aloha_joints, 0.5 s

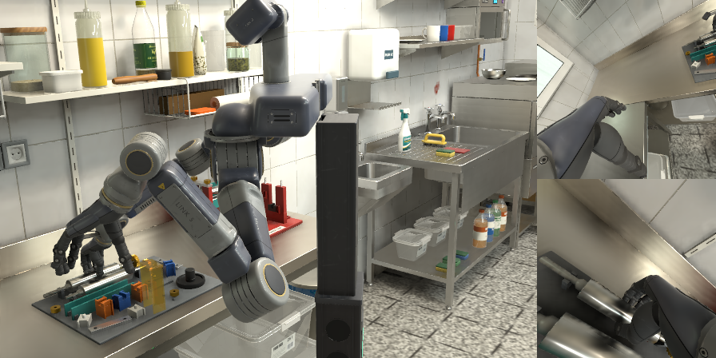R joints 14 67 -109 46 42 -52 91, 656 -166 38, 0 1 -100, 87 -49 0, 33, tips 15 20 124, 21 67 125, 4 68 125, -12 68 122, -28 64 109. L joints 107 57 -41 116 80 -108 -11, 282 460 363, 0 0 -100, -100 0 0, 96, tips 15 12 123, 21 -106 124, 4 -106 125, -13 -107 122, -28 -104 102. Torso joints 785. Base. Camera -209 1326 768, 19 -95 -26, -98 -19 -3
[1.866, 0.998, -0.716, 2.017, 1.389, -1.880, -0.188, 1.00, 0.015, 0.012, 0.123, 0.021, -0.106, 0.124, 0.004, -0.106, 0.125, -0.013, -0.107, 0.122, -0.028, -0.104, 0.102, 0.251, 1.170, -1.894, 0.795, 0.728, -0.916, 1.580, 0.34, 0.015, 0.020, 0.124, 0.021, 0.067, 0.125, 0.004, 0.068, 0.125, -0.012, 0.068, 0.122, -0.028, 0.064, 0.109, 0.785, 0.000, 0.000, 0.000]

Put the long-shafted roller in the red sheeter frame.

[1.869, 0.996, -0.715, 2.020, 1.391, -1.881, -0.190, 1.00, 0.015, 0.012, 0.123, 0.021, -0.106, 0.124, 0.004, -0.106, 0.125, -0.013, -0.107, 0.122, -0.028, -0.104, 0.102, 0.458, 1.318, -1.910, 1.110, 0.765, -1.019, 1.551, 0.19, 0.020, 0.067, 0.104, 0.020, 0.041, 0.115, 0.005, 0.052, 0.119, -0.012, 0.061, 0.120, -0.027, 0.062, 0.109, 0.785, 0.000, 0.000, 0.000]
